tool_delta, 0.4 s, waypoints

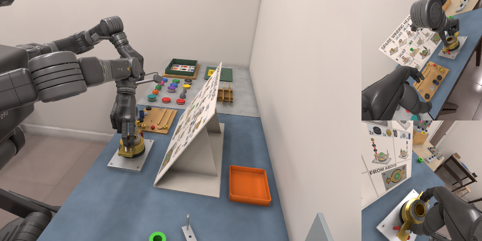R -148 458 686, 0 100 0, 3 0 -100, 68, tips 15 6 124, 23 88 126, 6 88 126, -10 40 63, -22 39 56. L -192 371 976, 0 100 0, -82 0 57, 61, tips 15 -9 124, 24 -85 126, 6 -85 125, -10 -40 66, -21 -40 59. Base. Camera 533, 2 50 87, 100 -3 0

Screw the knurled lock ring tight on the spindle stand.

R500501500500500425499t500500500i500499500m500500500r500500502l501500503 L500500500500501502500t500500500i500500500m500500500r500500499l499500499 B499500500
